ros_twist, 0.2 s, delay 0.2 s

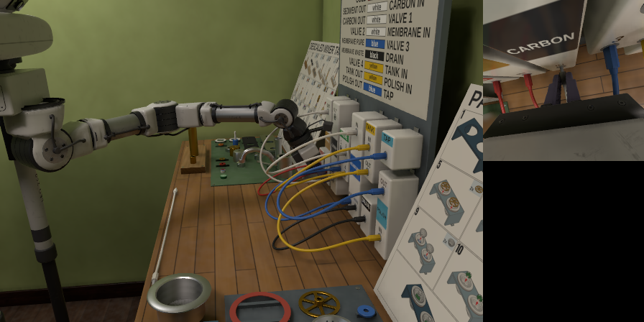R 950 136 84, 51 0 -86, 0 -100 0, 11. Base. Camera 659 -950 505, 5 95 -31, 100 -6 -4

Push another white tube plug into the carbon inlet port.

twist: {linear: {x: 0.038, y: 0.003, z: 0.002}, angular: {x: 0.00, y: 0.00, z: 0.00}}
gripper: {position: 0.000}
cmd_vel: {linear: {x: 0.000, y: 0.000}, angular: {z: 0.00}}
